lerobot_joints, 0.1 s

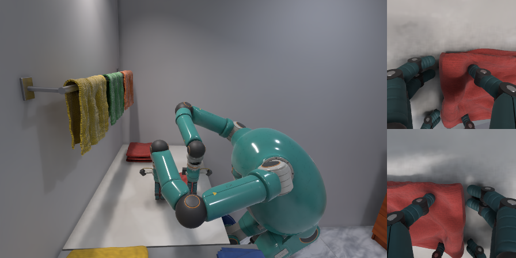R joints 144 31 -94 110 109 -84 13, 373 23 803, 4 -24 -97, -1 97 -24, 48, tips 0 -34 145, 12 31 146, -12 31 146. L joints 104 48 -52 102 -91 94 -15, 504 27 804, -3 -23 -97, 0 -97 23, 49, tips 0 33 145, 12 -32 146, -12 -33 146. Torso joints 297. Base. Camera 474 868 1356, -11 -95 -29, -99 10 6
{"right_j1.pos": 144.4, "right_j2.pos": 31.3, "right_j3.pos": -94.3, "right_j4.pos": 109.5, "right_j5.pos": 108.8, "right_j6.pos": -83.9, "right_j7.pos": 12.6, "right_grip.pos": 38, "right_thumb_x.pos": 0.0, "right_thumb_y.pos": -33.9, "right_thumb_z.pos": 145.5, "right_index_x.pos": 11.5, "right_index_y.pos": 31.1, "right_index_z.pos": 145.6, "right_middle_x.pos": -11.5, "right_middle_y.pos": 31.4, "right_middle_z.pos": 146.2, "left_j1.pos": 104.1, "left_j2.pos": 48.1, "left_j3.pos": -52.0, "left_j4.pos": 101.7, "left_j5.pos": -90.9, "left_j6.pos": 94.0, "left_j7.pos": -15.3, "left_grip.pos": 39, "left_thumb_x.pos": 0.0, "left_thumb_y.pos": 33.5, "left_thumb_z.pos": 145.1, "left_index_x.pos": 11.5, "left_index_y.pos": -32.3, "left_index_z.pos": 146.1, "left_middle_x.pos": -11.5, "left_middle_y.pos": -32.8, "left_middle_z.pos": 146.3, "t1.pos": 296.8, "forward.pos": 0.0, "left.pos": 0.0, "turn_left.pos": 0.0}

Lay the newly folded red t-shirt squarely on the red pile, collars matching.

{"right_j1.pos": 144.2, "right_j2.pos": 31.1, "right_j3.pos": -94.7, "right_j4.pos": 109.5, "right_j5.pos": 108.5, "right_j6.pos": -84.0, "right_j7.pos": 12.5, "right_grip.pos": 35, "right_thumb_x.pos": 0.0, "right_thumb_y.pos": -30.4, "right_thumb_z.pos": 145.5, "right_index_x.pos": 11.5, "right_index_y.pos": 29.0, "right_index_z.pos": 147.2, "right_middle_x.pos": -11.5, "right_middle_y.pos": 29.2, "right_middle_z.pos": 146.7, "left_j1.pos": 104.0, "left_j2.pos": 47.9, "left_j3.pos": -52.1, "left_j4.pos": 101.5, "left_j5.pos": -90.9, "left_j6.pos": 93.9, "left_j7.pos": -15.5, "left_grip.pos": 35, "left_thumb_x.pos": 0.0, "left_thumb_y.pos": 30.5, "left_thumb_z.pos": 145.1, "left_index_x.pos": 11.5, "left_index_y.pos": -29.7, "left_index_z.pos": 146.6, "left_middle_x.pos": -11.5, "left_middle_y.pos": -29.3, "left_middle_z.pos": 146.3, "t1.pos": 296.5, "forward.pos": 0.0, "left.pos": -0.1, "turn_left.pos": 0.0}
